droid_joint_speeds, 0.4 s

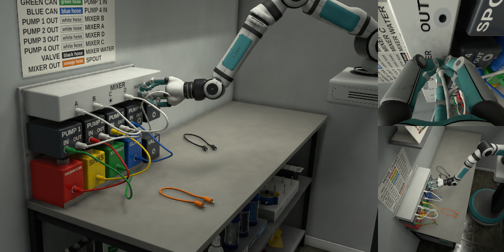R joints -34 57 92 -158 53 42, 760 389 295, 95 29 -13, -30 74 -60, 11, tips 0 -12 146, 10 -2 146, 7 11 146, -9 13 147, -14 -5 147. Torso joints 878. Base. Camera -109 1666 641, 45 -84 -29, -88 -48 3

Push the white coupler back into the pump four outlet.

[0.01, 0.01, -0.03, -0.01, -0.02, 0.00, 0.85, 0.000, 0.000, 0.000, 0.000, 0.000, 0.000, 0.000, 0.000, 0.000, 0.000, 0.000, 0.000, 0.000, 0.000, 0.000, 0.000, 0.000, 0.000, 0.000]
